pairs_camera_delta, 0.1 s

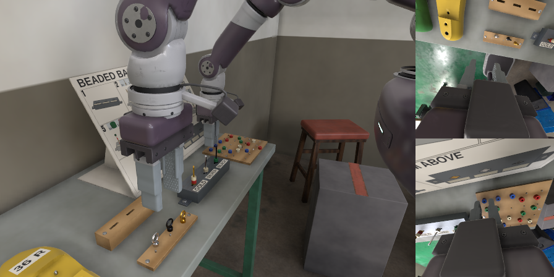R 10 8 851, -1 92 40, 46 -35 82, 18. L -65 75 401, -2 91 40, 46 -35 82, 40. Base. Camera 389, 1 -92 -40

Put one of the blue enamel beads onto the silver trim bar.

R: position x=+0 y=+3 z=+1 | L: position x=+0 y=+0 z=+0 | base forward=+0 left=+0 turn_left=+0.0
